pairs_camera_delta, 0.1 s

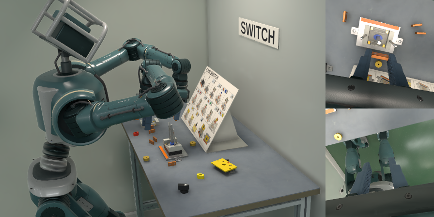R -59 59 1468, -10 95 30, 25 32 -91, 33. L 52 28 1694, -10 94 31, -26 -33 91, 30. Base. Camera 1586, -7 -93 -35

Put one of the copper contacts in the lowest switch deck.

R: position x=+0 y=+0 z=+0 | L: position x=+5 y=+34 z=+9 rotation rx=-0.2 ry=+0.0 rz=-0.2 grip=-29 | base forward=+0 left=+0 turn_left=+0.0
